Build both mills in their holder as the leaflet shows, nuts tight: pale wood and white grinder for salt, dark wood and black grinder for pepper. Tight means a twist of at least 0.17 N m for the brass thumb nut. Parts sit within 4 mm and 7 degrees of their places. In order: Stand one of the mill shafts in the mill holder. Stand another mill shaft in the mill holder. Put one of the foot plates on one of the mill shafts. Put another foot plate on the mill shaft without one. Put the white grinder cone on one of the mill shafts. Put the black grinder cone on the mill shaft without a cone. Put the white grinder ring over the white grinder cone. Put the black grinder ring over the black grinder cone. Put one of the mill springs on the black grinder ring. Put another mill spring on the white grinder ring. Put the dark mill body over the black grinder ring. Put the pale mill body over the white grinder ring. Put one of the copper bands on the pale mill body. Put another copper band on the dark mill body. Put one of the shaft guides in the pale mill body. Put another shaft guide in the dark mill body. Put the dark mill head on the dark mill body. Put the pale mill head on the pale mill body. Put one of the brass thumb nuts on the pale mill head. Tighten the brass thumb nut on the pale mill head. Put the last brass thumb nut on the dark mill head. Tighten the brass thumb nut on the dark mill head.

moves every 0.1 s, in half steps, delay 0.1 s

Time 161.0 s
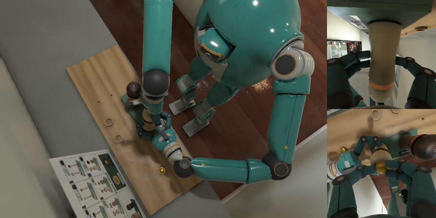C570 R507707321499600501461499592019t500480630i512517630m488515630e511622390 L507730322449527582415500447043t500533630i512473630m488472631e609702275

R499500498500422500500m500503500e480514506
R497500499500402500500 L500504500
R497500499500394500500t500501500m500503500e478516507
R500502500502392499500t500501500
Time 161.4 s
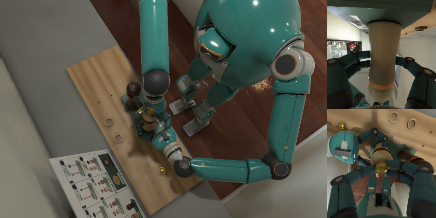C570 R507707321499600501417499556023t500478630i512519630m488517630e507624391 L507730322449527582415500447043t500533630i512473630m488472631e609702275

R500500500502392499500e482518505
R497500499500392500500
R497500499500392500500
R500500500502392499500i500501500e483520504
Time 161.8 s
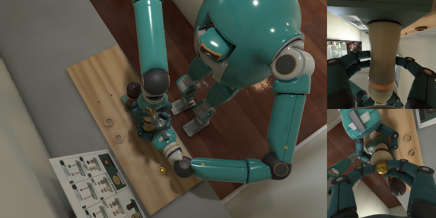C570 R506707321499600501403499477024t500479629i512519630m488519630e503628392 L507730322449527582415500447043t500533630i512473630m488472631e609702275

R499500498502392499500
R499500498500392500500e486518504
R497500499499392498500
R500500500502392499500e489516502
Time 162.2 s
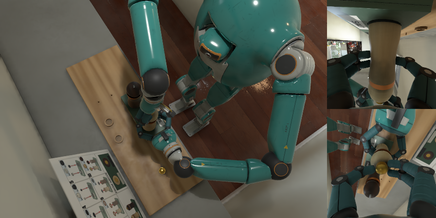C570 R506707321499600500450500413024t500479629i512520630m488520630e499633393 L507730322449527582415500447043t500533630i512473630m488472631e609702275

R500504500502392499500
R501500497500392500500e491516501
R499498498500392500500
R500500500500390500500e494514499
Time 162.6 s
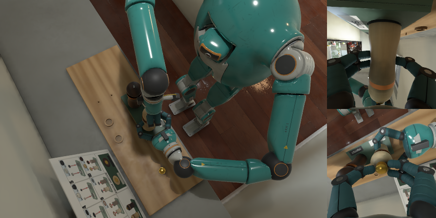C570 R506707320499600501538501408024t500479630i512520630m488520630e496637393 L507730322449527582415500447043t500533630i512473630m488472631e609702275

R500502500502390499500
R500500500500392500500
R502502499500394500500e494514499
R500500500500392500500
